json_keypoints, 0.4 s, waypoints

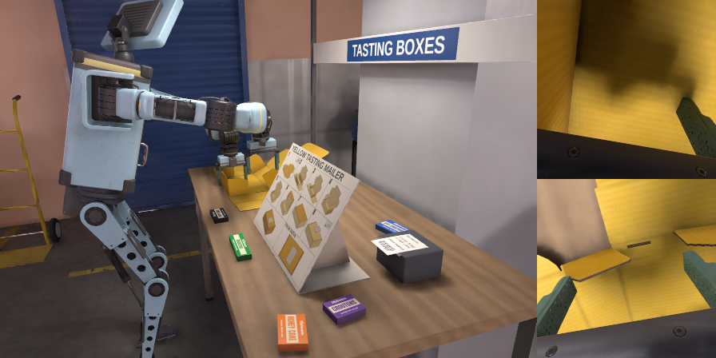R 538 -139 902, 2 0 -100, -100 -2 -2, 110. L 442 26 813, 2 0 -100, 100 3 2, 110. Base. Camera 146 -1505 1326, 28 91 -31, 95 -30 -4
{"right": {"points": [535.8, -139.0, 1022.3, 603.3, -137.4, 903.7, 473.4, -139.6, 900.9]}, "left": {"points": [439.1, 26.4, 933.4, 506.8, 28.1, 814.9, 376.9, 24.3, 811.9]}, "base": [0.0, 0.0, 0.000]}

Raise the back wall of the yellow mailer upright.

{"right": {"points": [474.5, -139.6, 1012.3, 539.9, -138.7, 892.6, 410.3, -140.3, 892.0]}, "left": {"points": [441.3, 27.1, 919.9, 506.9, 28.5, 800.3, 377.0, 25.2, 799.6]}, "base": [-0.5, -0.1, -0.001]}
